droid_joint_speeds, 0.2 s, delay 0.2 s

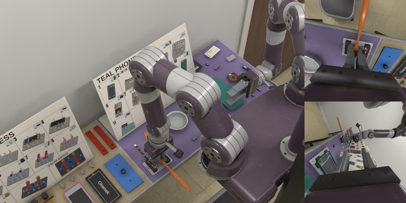R joints 31 56 53 84 -120 -83 80, 272 -93 134, 0 100 -1, 1 1 100, 40. L joints 11 36 42 114 0 -13 -11, 294 235 36, 2 0 -100, 0 100 0, 12. Torso joints 802. Base. Camera -296 679 1401, 48 -35 -81, -63 -77 -4

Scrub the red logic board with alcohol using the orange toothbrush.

[0.00, 0.00, 0.00, 0.00, 0.00, 0.00, 0.00, 0.58, 0.07, -0.01, 0.02, 0.02, 0.00, -0.03, -0.07, 1.00, 0.000, 0.000, 0.000, 0.00]
